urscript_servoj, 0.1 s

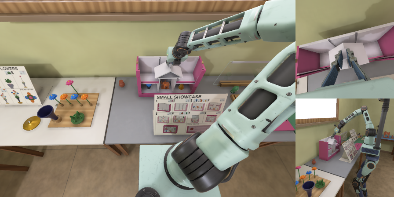R joints 56 40 67 120 91 -30 69, 600 -18 309, 58 2 -82, 3 -100 0, 15. Torso joints 406. Base. Camera -8 134 810, 56 -1 -83, -1 -100 0
servoj([0.9833, 0.6931, 1.1676, 2.0893, 1.5807, -0.5262, 1.1994])
rq_move(227)
set_torso([0.406])
set_base([0.000, 0.000, 0.0000])

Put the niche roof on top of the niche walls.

servoj([0.9420, 0.7072, 1.1333, 2.0663, 1.5420, -0.5463, 1.2567])
rq_move(254)
